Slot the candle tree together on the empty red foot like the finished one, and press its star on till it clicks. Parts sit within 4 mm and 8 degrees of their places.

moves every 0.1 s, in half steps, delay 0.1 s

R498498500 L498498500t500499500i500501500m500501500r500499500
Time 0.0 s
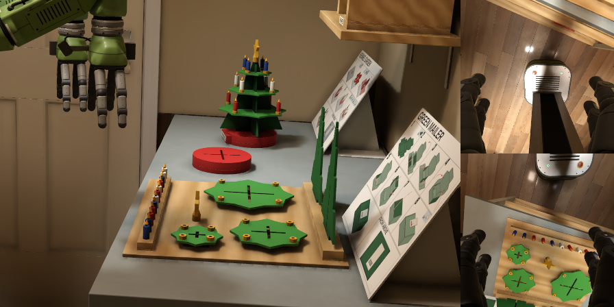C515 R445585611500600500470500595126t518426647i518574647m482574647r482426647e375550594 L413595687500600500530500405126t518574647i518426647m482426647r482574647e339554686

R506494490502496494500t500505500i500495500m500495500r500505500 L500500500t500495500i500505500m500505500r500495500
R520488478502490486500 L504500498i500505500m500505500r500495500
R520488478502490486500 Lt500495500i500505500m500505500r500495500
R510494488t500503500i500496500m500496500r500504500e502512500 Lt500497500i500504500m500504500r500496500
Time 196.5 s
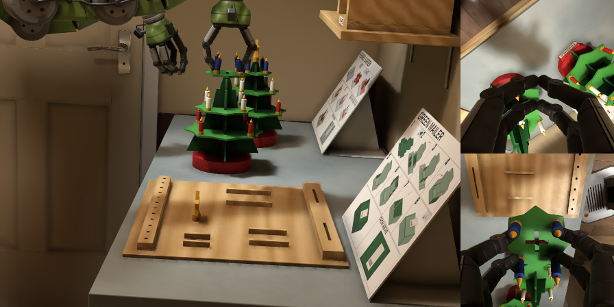C515 R502572701500600499400499496050t518467646i518533646m482533646r482466646e438536670 L467590781539591515552465578000t518507646i518494646m482494646r482507646e374558746

R497500612t501508499i499489498m499487498r499513498
R497506612502498500500t501509498i499487497m499486497r499515497
R495510612502496500500i499488497m499487497r499514497
R496514610t500507499i499489498m499488498r499513498
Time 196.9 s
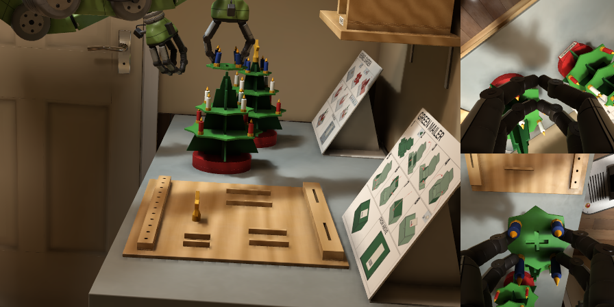C515 R502572726499600499400499495050t518467646i518532646m482533646r482466646e443535684 L467590781539591515552465578000t518507646i518494646m482494646r482507646e373558746

R496516602502498498500t500506499i499490498m499489498r499512498
R498514580t501505499i499491498m499490498r499511498
R498510554t501505499m499491498
R498504524i499492498m499492498r499510498
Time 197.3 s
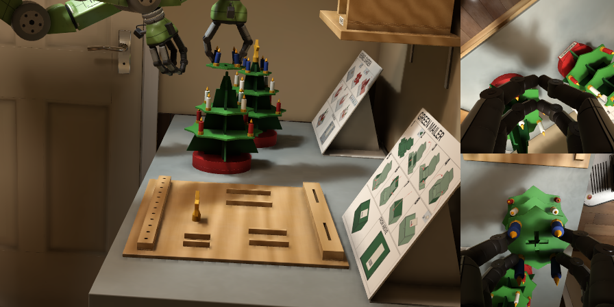C515 R501575748499600498400499493050t518467646i518532646m482533646r482466646e447532698 L467590782539591515552465578000t518507646i518494646m482494646r482507646e373558746

Rm499491498r499510498
R500500494t501506499i499490498m499490498r499512498
Rt501507499i499489498m499488498r499513498e494464492 Lm500503499
Ri499488498m499487498
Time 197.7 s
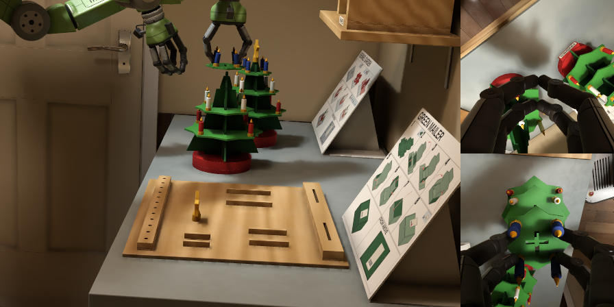C515 R501576751500600499400500493050t518467646i518533646m482533646r482466646e447531700 L467590782539591515552465578000t518507646i518494646m482494646r482507646e373558746

Ri499488498m499488498
Ri499489498r499513497
R498498494t500506499i499491498m499490498r499512498
Rt500505499m499491498r499511498
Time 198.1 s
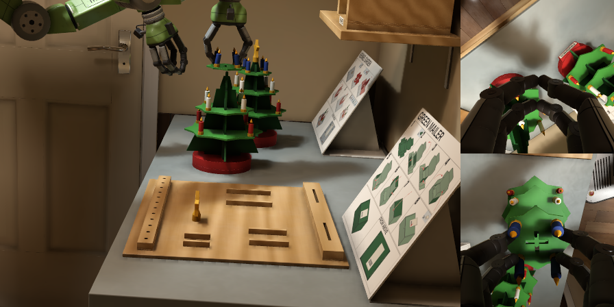C515 R502576751500600499400500493050t518467646i518532646m482533646r482466646e447531700 L467590782539591515552465578000t518507646i518494646m482494646r482507646e373558746

Ri499492499r499510498
R498498496t501505499i499493499m499492499r499510498 Li500503499
Ri499493499m499492499r499510498
Ri499492499m499492499r499510498
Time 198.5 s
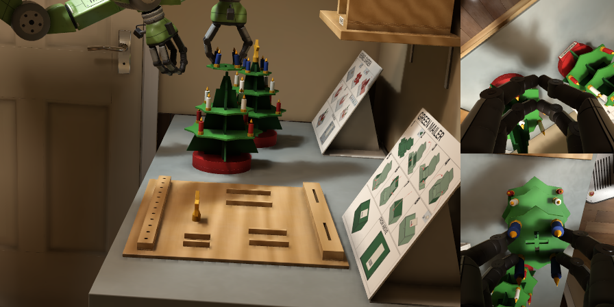C515 R502576751500600499400500493050t518467646i518533646m482533646r482466646e447531699 L467590782539591515552465578000t518507646i518494646m482494646r482507646e373558746

R500502494 Li500503498m500503498
R502508492504500500500
R500514492
R500516494
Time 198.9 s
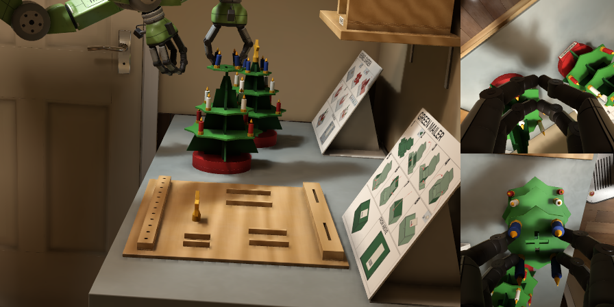C515 R502577750500600500400500493050t518467646i518533646m482534646r482466646e447532699 L467590782539591515552465578000t518507646i518494646m482494646r482507646e373558746

R498518494
R498518496t501504499i499493498m499491498r499509498
R498518498
R498516498
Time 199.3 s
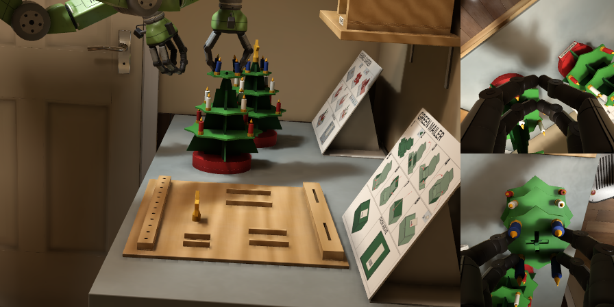C515 R502581750500600501400500493050t518467646i518533646m482534646r482466646e447534698 L467590781539591515552465578000t518507646i518494646m482493645r482507646e373558746

R498512496t500506499i499491498m499490498r499511498
R498504496t500508498i499488498m499487497r499514497
Rt500509498i499487498m499486497r499515497 Lm500504499
Ri499487498r499515497
